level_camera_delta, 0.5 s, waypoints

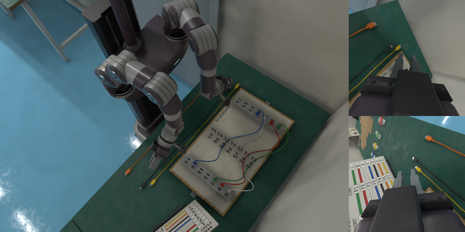R -214 1151 305, -50 66 -55, -13 57 81, 22. L 157 1149 714, 50 65 57, 81 -59 -4, 22. Base. Camera 1305, -9 90 42, 99 10 0

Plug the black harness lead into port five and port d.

R451548464542439561500 L486547519555559551500 B500500500
